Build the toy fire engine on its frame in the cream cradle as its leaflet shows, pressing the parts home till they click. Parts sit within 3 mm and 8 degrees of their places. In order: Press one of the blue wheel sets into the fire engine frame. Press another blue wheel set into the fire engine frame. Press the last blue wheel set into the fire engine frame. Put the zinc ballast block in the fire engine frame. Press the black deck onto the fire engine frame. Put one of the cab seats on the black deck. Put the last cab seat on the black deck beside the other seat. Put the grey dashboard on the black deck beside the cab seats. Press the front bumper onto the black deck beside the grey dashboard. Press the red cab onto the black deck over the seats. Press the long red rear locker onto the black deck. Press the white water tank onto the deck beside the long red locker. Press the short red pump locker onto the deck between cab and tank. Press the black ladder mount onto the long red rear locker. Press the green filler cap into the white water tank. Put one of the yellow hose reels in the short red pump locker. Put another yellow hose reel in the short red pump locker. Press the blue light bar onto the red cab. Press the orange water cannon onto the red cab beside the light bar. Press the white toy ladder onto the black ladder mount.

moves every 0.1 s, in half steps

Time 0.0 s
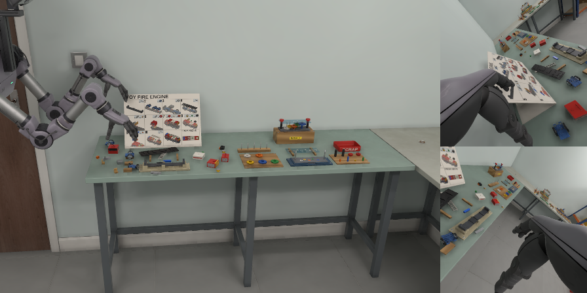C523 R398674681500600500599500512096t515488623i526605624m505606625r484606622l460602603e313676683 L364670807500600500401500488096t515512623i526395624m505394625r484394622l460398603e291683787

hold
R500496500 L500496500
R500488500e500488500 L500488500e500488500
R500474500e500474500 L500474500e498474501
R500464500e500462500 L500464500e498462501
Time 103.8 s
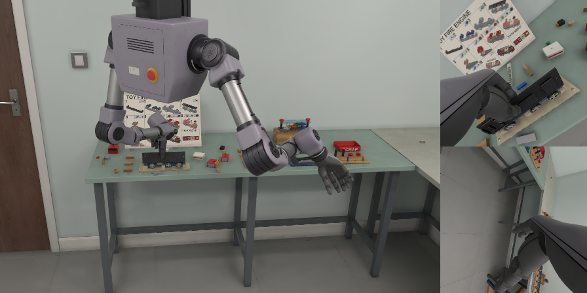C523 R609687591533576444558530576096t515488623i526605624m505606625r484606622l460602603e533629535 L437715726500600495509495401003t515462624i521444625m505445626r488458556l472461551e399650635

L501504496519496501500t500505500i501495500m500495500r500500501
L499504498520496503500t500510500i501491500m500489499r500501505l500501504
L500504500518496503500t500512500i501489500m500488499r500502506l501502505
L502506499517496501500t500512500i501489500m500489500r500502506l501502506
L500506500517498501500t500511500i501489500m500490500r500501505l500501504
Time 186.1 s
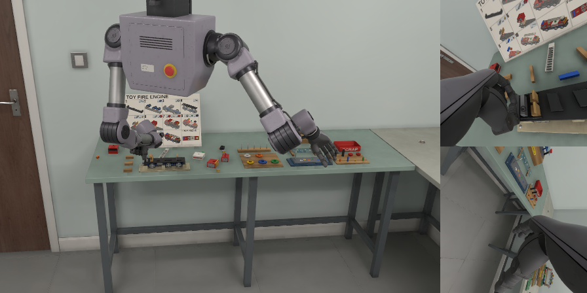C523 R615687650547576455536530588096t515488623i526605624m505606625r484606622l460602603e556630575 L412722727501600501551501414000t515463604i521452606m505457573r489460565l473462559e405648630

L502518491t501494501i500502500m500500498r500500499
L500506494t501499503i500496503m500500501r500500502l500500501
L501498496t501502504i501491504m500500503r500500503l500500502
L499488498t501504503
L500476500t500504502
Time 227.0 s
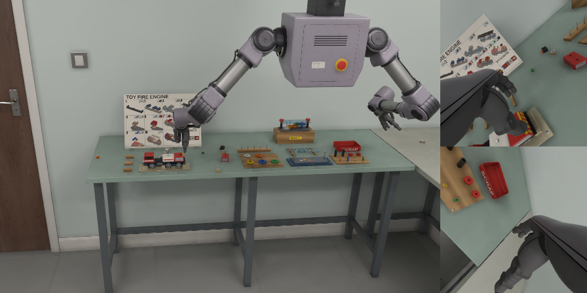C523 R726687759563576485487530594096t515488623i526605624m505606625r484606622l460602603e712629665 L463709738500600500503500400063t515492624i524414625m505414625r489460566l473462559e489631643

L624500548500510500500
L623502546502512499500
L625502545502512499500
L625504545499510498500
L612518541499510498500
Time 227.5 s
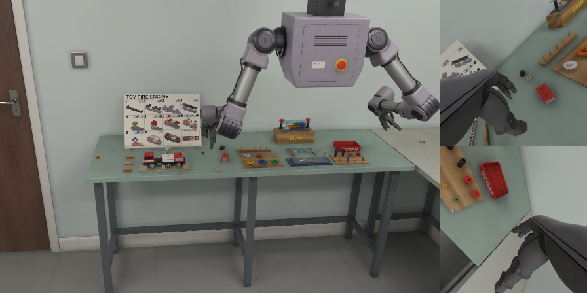C523 R726687759563576485487530594096t515488623i526605624m505606625r484606622l460602603e712630665 L500709751500600501493500400063t515492624i524414625m505414625r489460566l473462559e516648650

L596540537500510500500
L565550523
L528546511
L504534501
L498518499
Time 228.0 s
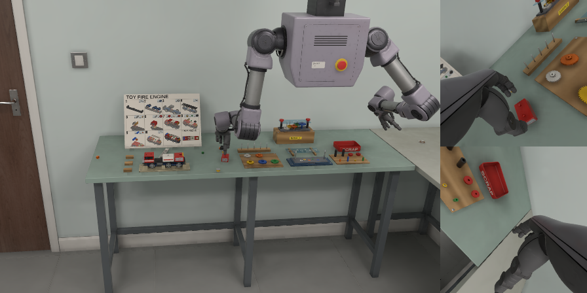C523 R726687759563576485486530594096t515488623i526605624m505606625r484606622l460602603e712629665 L514719757500600500489500401063t515492624i524414625m505414625r489460566l473462559e532653658

L500508500
hold
hold
hold
hold
L499516498
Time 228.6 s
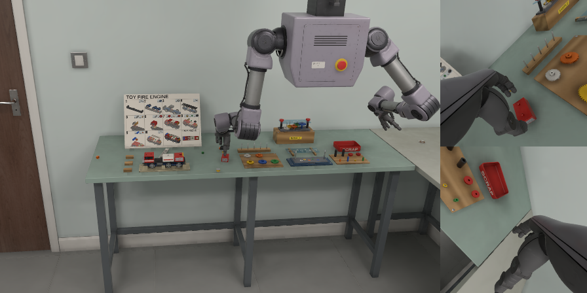C523 R726687759563576485486530594096t515488623i526605624m505606625r484606622l460602603e712629665 L514720757500600501489501401063t515492624i524414625m505414625r489460566l473462559e533653658

L499534498500502500500
L499538498
L500530500
L500518500
hold
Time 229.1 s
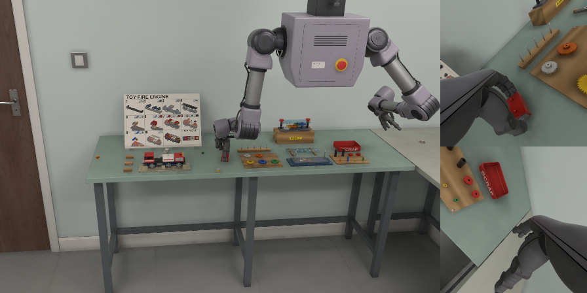C523 R726687759563576485486530594096t515488623i526605624m505606625r484606622l460602603e712629665 L514728757500600501488500401063t515492624i524414625m505414625r489460566l473462559e533653660

L500502500
hold
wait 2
Lt500496500i500504500m500503500
Lt500495500i499506500m500505500
Lt500495500
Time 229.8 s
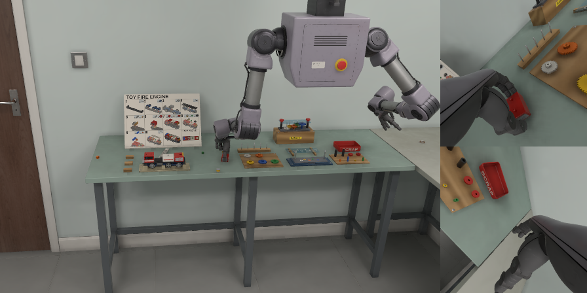C523 R726687759563576485486530594096t515488623i526605624m505606625r484606622l460602603e712629665 L514728757500600501488501401058t515490624i524417625m505416625r489460566l473462559e533653660

Lt500496500i499505500m500505500
Lt500496500i500505500m500505500
Lt500496500i500505500m500505500
Lt500496500i500505500m500505500
Lt500501500i500499500m500505500
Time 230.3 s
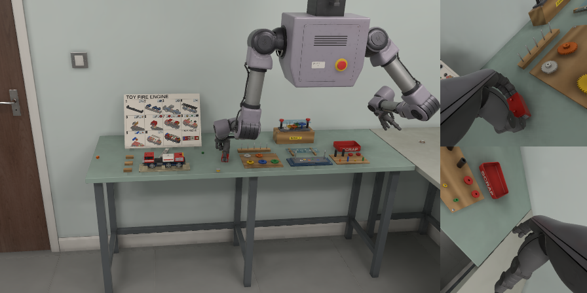C523 R726687759563576485486530594096t515488623i526605624m505606625r484606622l460602603e712629665 L514728757500600501488501401048t515486625i523424625m505423625r489460566l473462559e533653660

Lt500497500i500501500m500501500
Lt501491499i500503500m500502499r500500498l500500499
Lt501485498i500506499m500504499r500500497l500500497
hold
Lt500486498i499508499m500507498r500500497
Lr500500497l500500498
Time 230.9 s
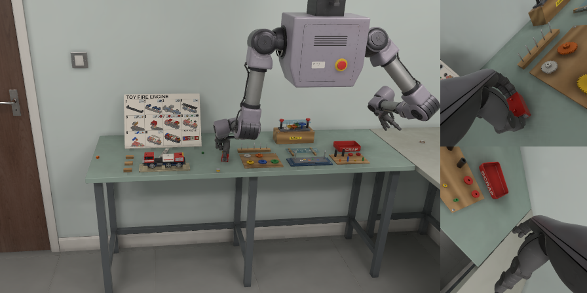C523 R726687759563576485486530594096t515488623i526605624m505606625r484606622l460602603e712629665 L514728757500600501488501401046t515484624i523424625m505423625r489460563l473462556e533653660

Lt501487498l500500498
Lr500500497l500500498
Ll500499498
hold
L500494500m500507499r500499498l500499498
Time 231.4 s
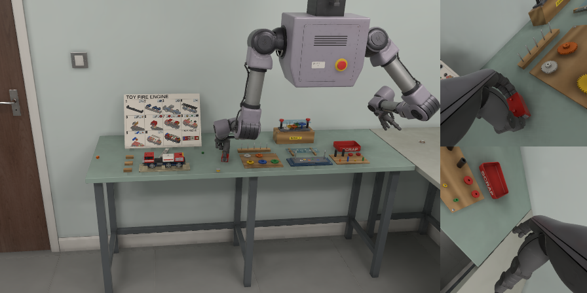C523 R726687759563576485486530594096t515488623i526605624m505606625r484606622l460602603e712629665 L514728757500600501488501401046t515484624i523424625m505424625r489460559l473461553e533653660

L500484500
L500466500
L498446501r500499499l500499498
L486430496498498499500
L468412489
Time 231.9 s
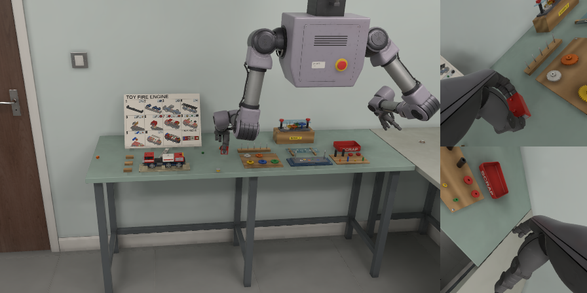C523 R726687759563576485487530594096t515488623i526605624m505606625r484606622l460602603e712629665 L512715756500600500489500401045t515484624i523424625m505424625r488458557l472460551e531653657

L438416478500496500500r500499499
L408444468500492500500
L390474463500490500500
L381490461500490500500
L381498461500490500500
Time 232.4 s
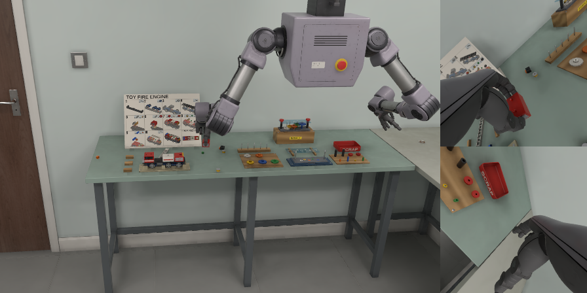C523 R726687759563576485486530594096t515488623i526605624m505606625r484606622l460602603e712629665 L489705748500600500495500400045t515484624i523424625m505424625r488457556l472460551e504642646

L380500460500490500500
L380500460500490500500
L382500459500490500500
L382500459501490502500
L380498460501490502500
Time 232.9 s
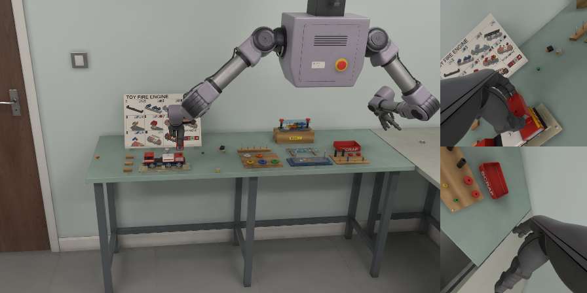C523 R726687759563576485486530594096t515488623i526605624m505606625r484606622l460602603e712629665 L454705736500600500505500400045t515484624i523424625m505424625r488457556l472460551e481623642

L387500462500490500500
L394502466500492500500
L419506473500494500500
L451508483
L477510492500498500500
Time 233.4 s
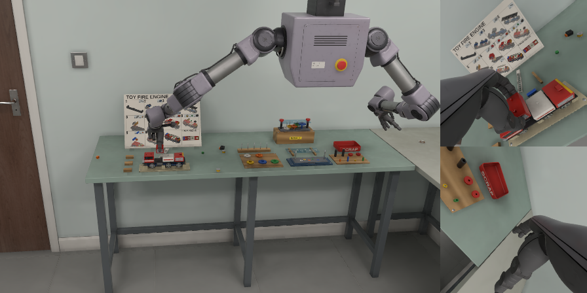C523 R726687759563576485486530594096t515488623i526605624m505606625r484606622l460602603e712629665 L433706729500600500511500401045t515484624i523424625m505424625r488457556l472460551e473615647

L488508495
L493506498
L495504497
hold
hold
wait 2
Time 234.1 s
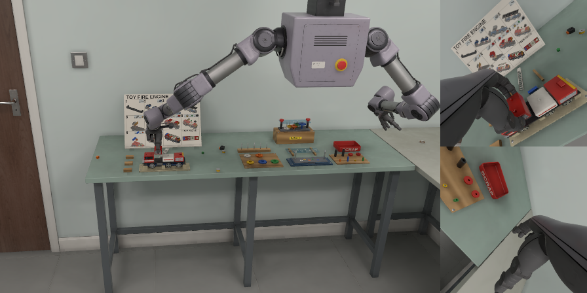C523 R726687759563576485486530594096t515488623i526605624m505606625r484606622l460602603e712629665 L431707728500600500511500401045t515484624i523424625m505424625r488457556l472460551e473616648

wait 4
L499500502500498500500
L497504505t502486498
L499516504
L499528502
L500538500
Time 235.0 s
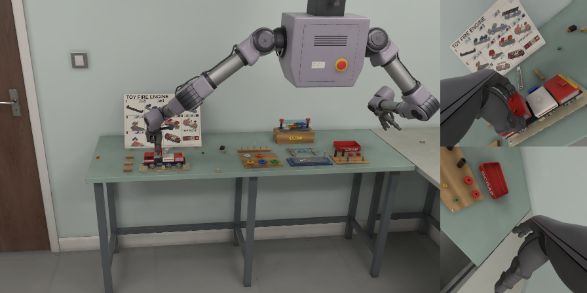C523 R726687759563576485486530594096t515488623i526605624m505606625r484606622l460602603e712629665 L431710729500600500512500401045t515484624i523424625m505424625r488457556l472460551e475620651

L500540500
L502532501
L501520502
L500510500
L502506499
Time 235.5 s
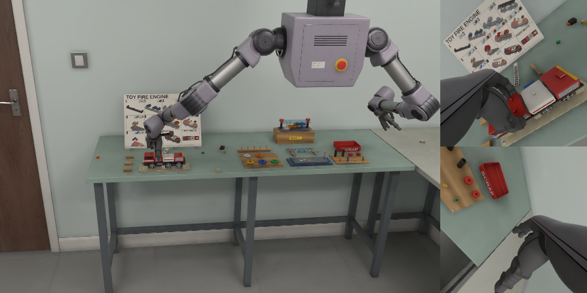C523 R726687759563576485486530594096t515488623i526605624m505606625r484606622l460602603e712629665 L431717729500600500512500401045t515485624i523425625m505424625r488457556l472460551e479625655

hold
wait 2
L502506499t502474494i499513497m500512496r500500501l500500501
L501510498t504458487i498521495m500519493
L503516497t505451481i498524493m500523491
L505520496t505450480i498525493
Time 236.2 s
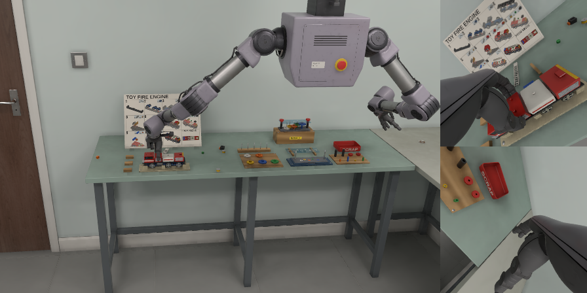C523 R726687759563576485486530594096t515488623i526605624m505606625r484606622l460602603e712629665 L431718729500600500512500401043t515484624i523426625m505426624r488457557l472460551e479625656

L507526494r500500499
L507530494
L509530493l500500499
hold
hold
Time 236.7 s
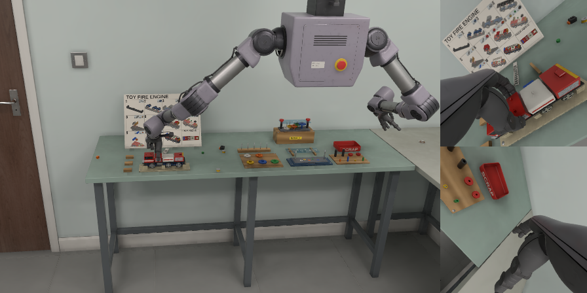C523 R726687759563576485486530594096t515488623i526605624m505606625r484606622l460602603e712630665 L431718729500600500512500401043t515484624i523426625m505426624r488457556l472460551e480626656

L505512494t504457485i498520495m500518494
L503498497t503462489i499517496m500516496
L504496499t502466491i499516497m500514497
L502494499t502469492i499515497
L500494500t503471493i499514497m500513496
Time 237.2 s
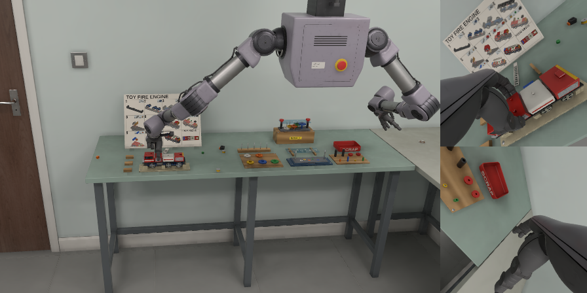C523 R726687759563576485487530594096t515488623i526605624m505606625r484606622l460602603e712629665 L431717729500600500512500401044t515484624i523425625m505425625r488457556l472460550e479625655

Lt503473494i499514497m500513496
Lt503474495
Lt502475495i499513498m500512497
Li499512498
Lt502475495
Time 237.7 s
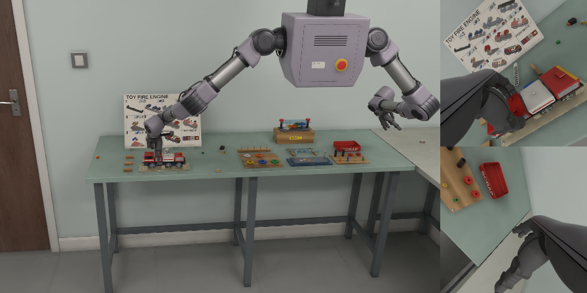C523 R726687759563576485486530594096t515488623i526605624m505606625r484606622l460602603e712629665 L431717729500600500512500401045t515484624i523425625m505425625r488457556l472460550e479625655

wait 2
L500502500t501488498i499506499m500506498
L500504500t500500499i500501500m500501500
L500504500t500501500i500499500m500499500
hold
Lt500499500i500499500m500499500
Lt501500500i500498500m500499500
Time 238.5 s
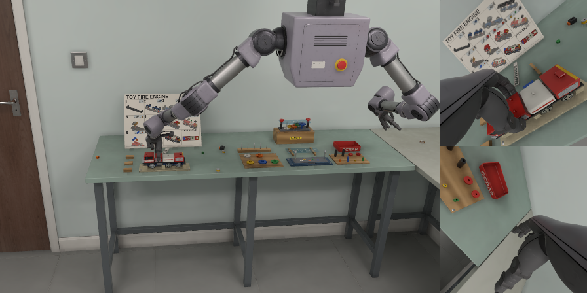C523 R726687759563576485486530594096t515488623i526605624m505606625r484606622l460602603e712629665 L431718729500600500512500401049t515487624i523424625m505424625r488457556l472460550e479625656

Lt500504500i501495500m500495500r500500501
Lt500506500i501493500m500493500r500502505l500501504
Lt500504500r500501505l501502506
L500496500t500501500m500497500r500501505l501502506
L501482502t500499500r500501505l500501505
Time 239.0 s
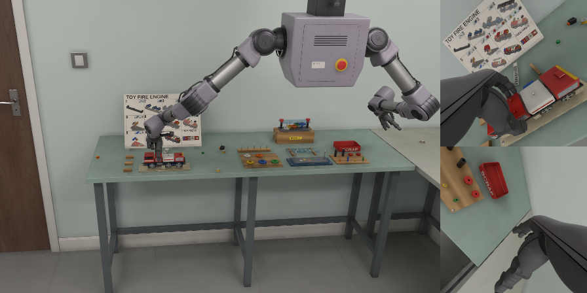C523 R726687759563576485486530594096t515488623i526605624m505606625r484606622l460602603e712629665 L431717729500600500512500401060t515491624i524416625m505417625r488459561l473462556e479625655

L506466507t500498500r500501505
L532460526500506500500l500500502
L561464547500510500500
L586478567500512500500
L599490578500514500500
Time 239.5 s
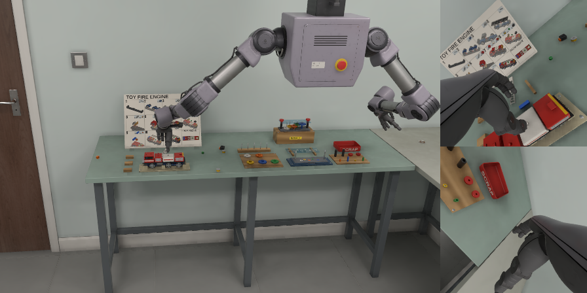C523 R726687759563576485486530594096t515488623i526605624m505606625r484606622l460602603e712629665 L442709738500600500506500400059t515490624i524416625m505417625r489460566l473462559e479625651

L603498585500514500500
L605500584500514500500i500501500
L602500581500514500500
L603500583500516500500
L602500581500516500500
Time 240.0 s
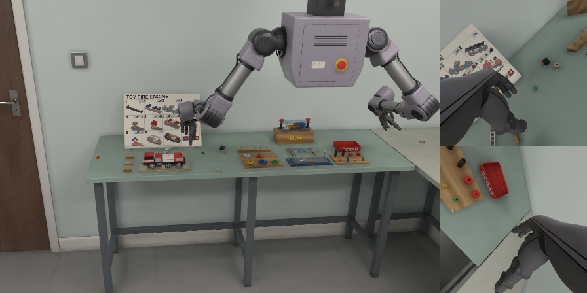C523 R726687759563576485487530594096t515488623i526605624m505606625r484606622l460602603e712630665 L473709762500600500491500400058t515490624i524417625m505417625r489460566l473462559e496641664

L602500581500514500500
L602502581500514500500
L600502581500514500500
L602504581500514500500
L602514579500514500500
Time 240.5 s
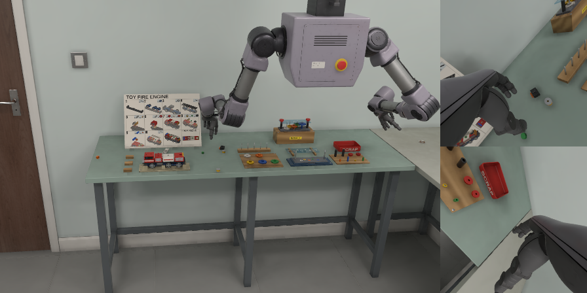C523 R726687759563576485487530594096t515488623i526605624m505606625r484606622l460602603e712630665 L500709784499600500478500402058t515490624i524417625m505417625r489460566l473462559e518649684

L583540564500512500500
L559562546502508499500
L529560523502504499500
L509546508
L498528501
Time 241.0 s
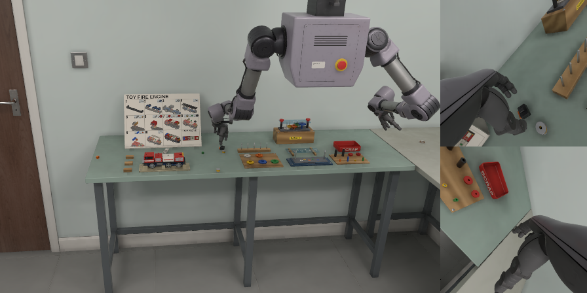C523 R726687759563576485486530594096t515488623i526605624m505606625r484606622l460602603e712629665 L511722793500600500473500404058t515490624i524417625m505416625r489460566l473462559e529646699

L497516497
L499506498500500500500
hold
hold
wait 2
L500514500500496500500t500496500i500503500m500503500
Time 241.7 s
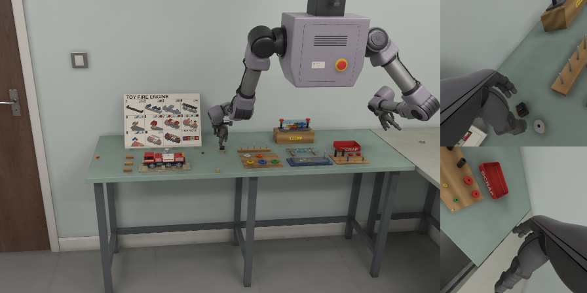C523 R726687759563576485486530594096t515488623i526605624m505606625r484606622l460602603e712629665 L511724792500600500473500404058t515490624i524417625m505416625r489460566l473462559e529646700

L500526500500494500500t500495500i500505500m500505500
L502532501t500495500
L502526499500498500500t500496500i500505500m500505500
L500516500t500496500i500505500m500505500
Lt500496500
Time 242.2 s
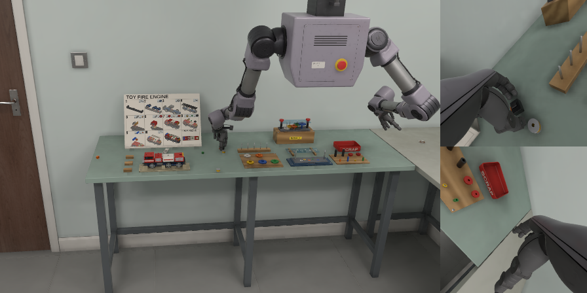C523 R726687759563576485486530594096t515488623i526605624m505606625r484606622l460602603e712629665 L511730793500600500476500403047t515484624i523423625m505422625r489460566l473462559e529644703

Lm500501500
Lt500490499i500505499m500504499r500500498l500500499
Lt500499500i500500499m500501500r500500501l500500501
Li500499500
Lt500501501i500500501m500500501
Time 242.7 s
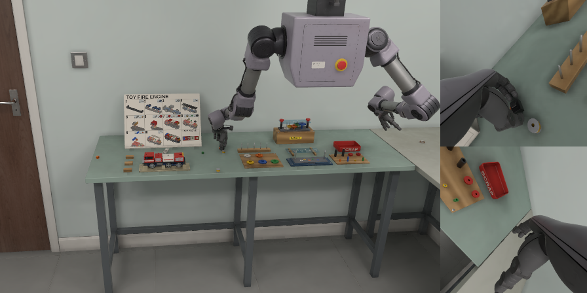C523 R726687759563576485486530594096t515488623i526605624m505606625r484606622l460602603e712629665 L511730793500600500476500403035t515477624i523428625m505427625r489460565l473462559e529644703

Lt500497500i500503500m500504500
Lt500495500i500505500m500505500
Lt500495500i500505500m500505500
Lt500496500i500504500m500505500
Lt500496500i500505500m500505500
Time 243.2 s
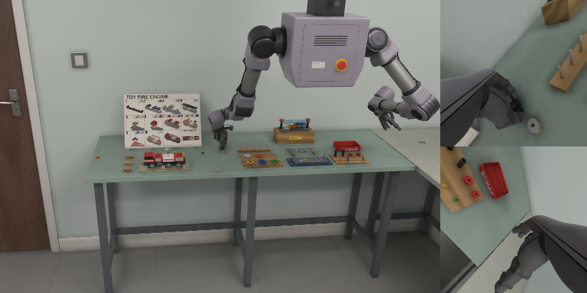C523 R726687759563576485486530594096t515488623i526605624m505606625r484606622l460602603e712629665 L511730793500600500476500403027t515474624i522432625m505432625r489460566l473462560e529644703

Lt500496500i500505500m500505500
Lt499500500m500501500
Lt500497499i500501499m500501499r500500499
Lt500491498i500502499m500503498r500500498l500500498
Lt501486497i500504499m500506498r500500497
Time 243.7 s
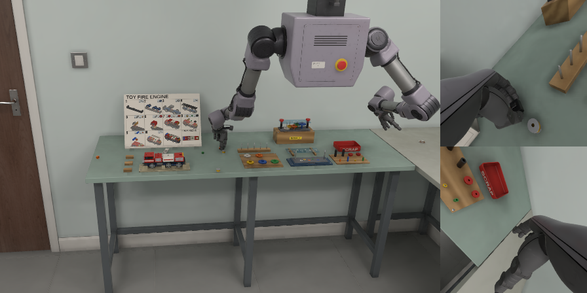C523 R726687759563576485486530594096t515488623i526605624m505606625r484606622l460602603e712629665 L511730793500600500476500403024t515473625i522435625m505435625r489460566l473462560e529644703

Lt501486497i500505499m500506498r500500497l500500497
Li499507499m500507498r500500497
Li499507498r500500497l500500498
Lr500500497l500500498
Lr500500497l500500498
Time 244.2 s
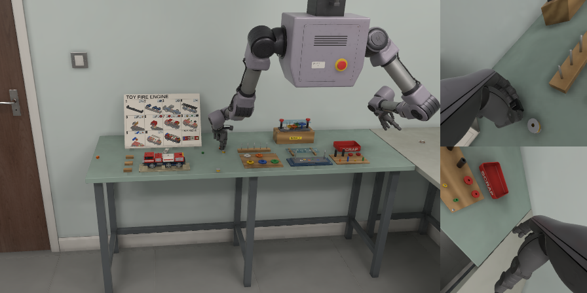C523 R726687759563576485486530594096t515488623i526605624m505606625r484606622l460602603e712629665 L511730793500600500476500403022t515471625i522435625m505435625r489460561l473462556e529644703

hold
Lt502487496r500499497l500499498
L500498500
L500490500
L499478498r500499498l500499498
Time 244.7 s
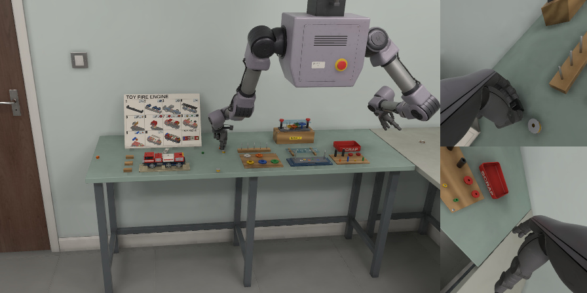C523 R726687759563576485486530594096t515488623i526605624m505606625r484606622l460602603e712629665 L511729793500600500476500403021t515471624i522435625m505435625r488459557l473461553e529645703

L496460495
L488444487500498500500
L466440462500492500500
L444446435500488500500
L428464417500486500500
